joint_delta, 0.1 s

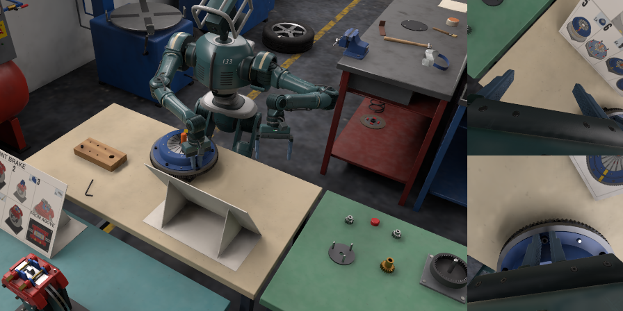R joints 85 -11 -88 50 -95 89 8, 509 103 84, -1 0 -100, 80 -60 -1, 17. L joints 89 76 -73 109 -106 91 54, 475 414 219, 39 17 -91, 40 -92 0, 110. Torso joints 398. Base. Camera 1748 732 1277, -72 -27 -63, -39 92 5

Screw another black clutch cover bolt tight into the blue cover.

R501487498500494496518498 L501500500502500501501500 B500500500
